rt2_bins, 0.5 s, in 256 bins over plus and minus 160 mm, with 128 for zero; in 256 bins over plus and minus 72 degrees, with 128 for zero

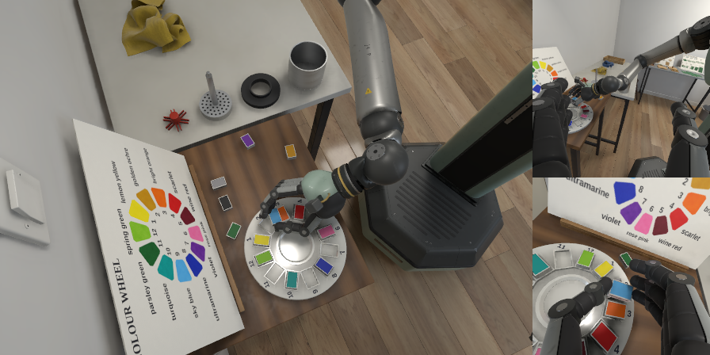R 643 -298 75, 72 -39 -58, -18 -90 39, 22, tips 0 -21 144, 23 19 146, 0 19 146, -23 20 146. L 516 87 327, -24 -97 -7, -97 23 10, 126, tips 0 76 145, 23 -74 147, 0 -74 147, -23 -74 147. Camera 788 -184 748, -27 -26 -93, -69 72 0

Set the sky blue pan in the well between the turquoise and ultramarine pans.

0 150 212 121 128 128 132 213 128 128 128 128 128 128 128 128 128 128 128 128 128 128 128 128 128 128 0 128 128 128 128 128 128 128 128 128 128 128 128
